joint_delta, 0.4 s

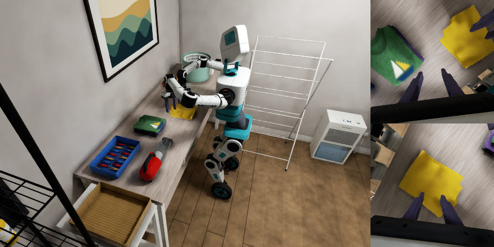R joints 98 3 -90 83 98 -92 -36, 428 52 92, -1 -1 -100, 90 44 -1, 49. L joints 125 52 -115 105 -69 88 15, 438 265 152, 0 -1 -100, -54 -84 0, 55. Torso joints 335. Base. Camera -154 1512 1111, 28 -73 -62, -93 -36 0

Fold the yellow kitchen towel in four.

R464369483236475502261503 L518581495530479532461497 B500500500
